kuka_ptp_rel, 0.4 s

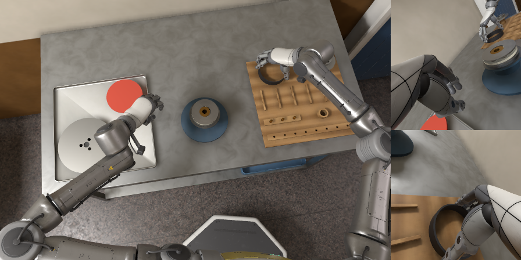R joints 80 36 -64 67 97 -58 -20, 799 -62 31, 1 2 -100, 46 89 2, 104, tips 9 -12 132, 25 110 136, 6 110 135, -11 107 132. L joints 37 105 -47 133 56 -20 45, 571 359 114, 30 -16 -94, -84 43 -34, 22, tips 15 -32 134, 25 -70 136, 6 -69 136, -11 -70 131. Torso joints 541. Base. Camera 198 177 1138, 29 4 -95, 7 -100 -2

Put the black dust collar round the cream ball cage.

R: PTP_REL {A1 3.67, A2 1.92, A3 1.04, A4 4.24, A5 -0.69, A6 -2.86, A7 6.84}
R: GRIP(89.0)
R: SET_index({index_x -0.1, index_y 2.3, index_z -0.5})
L: PTP_REL {A1 -0.04, A2 0.08, A3 0.01, A4 0.03, A5 -0.05, A6 0.09, A7 0.07}
